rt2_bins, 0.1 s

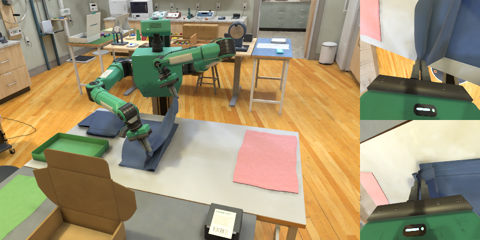R 783 8 105, 11 39 -92, -25 -88 -40, 6. L 376 122 208, 11 39 -91, -25 -88 -40, 4. Base. Camera 1886 219 854, -88 -4 -47, -3 100 -3

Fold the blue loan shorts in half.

0 128 128 128 128 128 128 238 128 128 128 128 128 128 255 128 128 128
